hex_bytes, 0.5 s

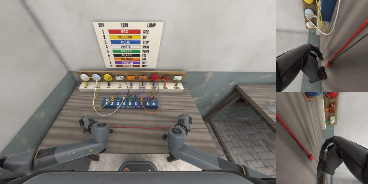R 320 584 239, 74 68 3, 13 -19 97, 11, tips 17 27 108, 26 65 109, 6 44 75, -13 40 66. L -350 599 229, -72 67 -16, 37 19 -91, 11, tips 17 -27 107, 26 -65 109, 6 -44 75, -13 -40 66. Base. Head 0 49. Camera 631, 0 75 66, 100 0 0

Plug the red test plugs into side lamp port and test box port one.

86B7D78747F27EC80BE1F800800800800800800800800800800800800800800800800800800E3A800800800800800800800800800800800800800800800800800
